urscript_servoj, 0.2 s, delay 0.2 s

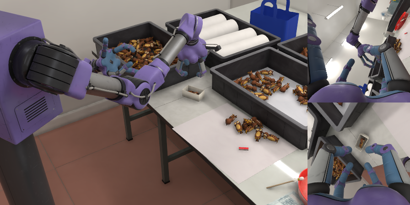R joints 46 1 62 44 -106 -122, 815 -221 189, 35 17 -92, -87 43 -25, 64, tips 0 -42 179, 41 0 179, 0 42 179, -42 0 179. L joints 22 -3 64 141 -100 -10, 636 -16 278, 13 -92 38, -80 -32 -51, 47, tips 0 34 179, 145 0 159, 0 -33 179, -146 0 157. Camera -514 -986 1039, 66 50 -56, 56 -82 -7
servoj([0.8077, 0.0164, 1.0782, 0.7729, -1.8417, -2.1292]) # right
rq_move(171) # right
set_thumb([0.000, -0.042, 0.179]) # right
set_index([0.041, 0.000, 0.179]) # right
set_middle([0.000, 0.042, 0.179]) # right
set_ring([-0.042, 0.000, 0.179]) # right
servoj([0.3788, -0.0497, 1.1104, 2.4650, -1.7504, -0.1738]) # left
rq_move(193) # left
set_thumb([0.000, 0.034, 0.179]) # left
set_index([0.145, 0.000, 0.159]) # left
set_middle([0.000, -0.033, 0.179]) # left
set_ring([-0.146, 0.000, 0.157]) # left

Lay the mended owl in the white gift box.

halt
